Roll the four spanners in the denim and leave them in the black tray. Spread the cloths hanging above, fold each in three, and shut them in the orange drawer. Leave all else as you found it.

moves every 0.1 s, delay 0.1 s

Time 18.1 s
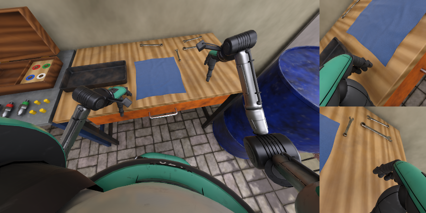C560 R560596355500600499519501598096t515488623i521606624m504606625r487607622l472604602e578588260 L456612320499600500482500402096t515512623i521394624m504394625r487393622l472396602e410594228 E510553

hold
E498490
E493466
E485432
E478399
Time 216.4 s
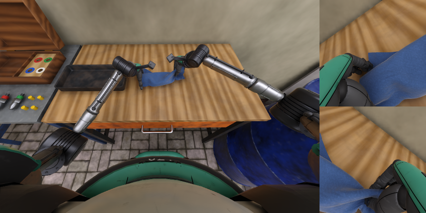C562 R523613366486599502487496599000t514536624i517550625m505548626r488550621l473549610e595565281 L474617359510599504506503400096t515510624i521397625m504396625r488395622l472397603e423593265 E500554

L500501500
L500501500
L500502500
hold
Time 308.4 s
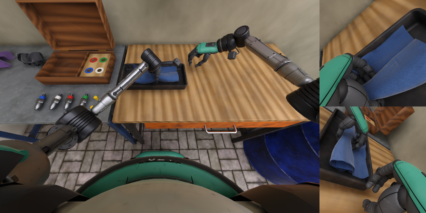C562 R548604373476597509408474531020t515529624i524564625m506565626r490540566l479539559e599555284 L497617364500600500499500400038t515480624i521427625m505427625r487428622l473426609e435584281 E500554

Lt500496500r500506500l500505500
Lt500495500i500504500m500504501r500505500l500505500
Lt500494500m500504501r501506500l500505500
Lt500494500i500504500m500505500r501507499l500505500
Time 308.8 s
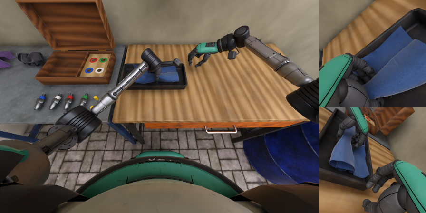C562 R548604373476597509408474531020t515529624i524564625m506565626r490540566l479539559e599555284 L497617364500600500499500400034t515479625i521430625m504431625r487433622l472433609e435584281 E500554

Lt500498499i500505500m500506499r500507499l500505500
Li500505500m500506499r500507499l500505500
Li500506500m500506500r500507499l500505500
Li500506500m501506500r501507499l500505500
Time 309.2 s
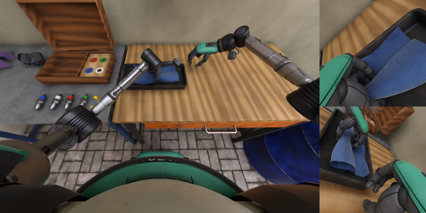C562 R548604373476597509408474531020t515529624i524564625m506565626r490540566l479539559e599555284 L497617364500600500499500400033t516482625i521433626m503435626r487438622l472439609e435584281 E500554

Lt499496500i500507500m501506500r501507499l500505500
Li500508499m500507499r501507499l501505500
Li500509499m500508499r500508499l501505500
Lt499493499i500505499m500508499r500508499l500505500
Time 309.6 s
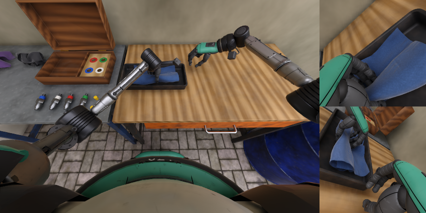C562 R548604373476597509408474531020t515529624i524564625m506565626r490540566l479539559e599555284 L497616364500600500499500400033t516486625i521437626m504439627r487442623l472446609e435584281 E500554

Lt499488499i500505499m500503499r500505499l500501500
Lt500479497i500508497m500504497l500498500
Lt500471495i499512496m501506497r501505498
Lt501468493i499514495m501508496
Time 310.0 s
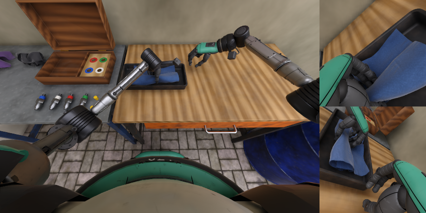C562 R548604373476597509408474531020t515529624i524564625m506565626r490540566l479539559e599555284 L497616364500600500499500400032t516487625i521439626m503442626r487445623l472448609e435584281 E500554

hold
Lr501506497
Lr501507497
Lt499478494i500512496m500506498l500501500
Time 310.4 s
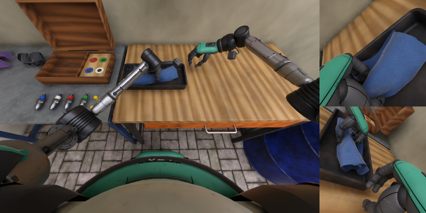C562 R548604373476597509408474531020t515529624i524564625m506565626r490540566l479539559e599555284 L497617364500600500499500400018t518477624i520443625m504445625r487448622l472447609e435584281 E500554

Lt499477494r501503499l500502500
Li500513496m500507498
Lt499475494i499514496m501507498l500503500
Lm501508497
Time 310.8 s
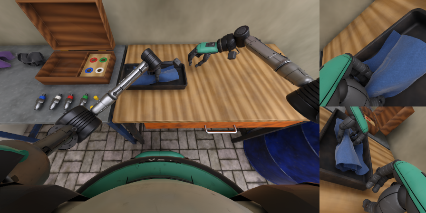C562 R548604373476597509408474531020t515529624i524564625m506565626r490540566l479539559e599555284 L496617364500600500499500400018t518477624i521443626m504445625r488448622l472448609e435584281 E500554

Lt499474493i499515495
Lt499473493m500509497
hold
Li499516494m500509496
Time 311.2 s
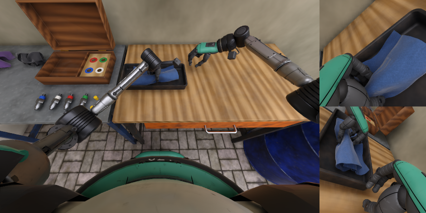C562 R548604373476597509408474531020t515529624i524564625m506565626r490540566l479539559e599555284 L497616364500600500499500400018t518478625i521444627m504446626r488448622l472451609e435584281 E500554

Lt499472492m501510496
Li498516494
Lt500480494i498512496
Lt500480493i498513495r500502499
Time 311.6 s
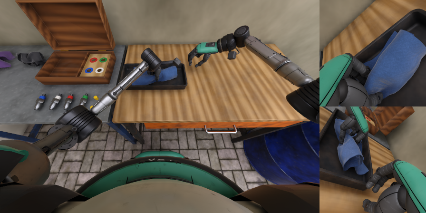C562 R548604373476597509408474531020t515529624i524564625m506565626r490540566l479539559e599555284 L497616364500600500499500400006t517470624i522448626m504450625r488450621l472450609e435584281 E500554

Lt500479493m501507497
Lt500478493i498513495
hold
Lm500507497
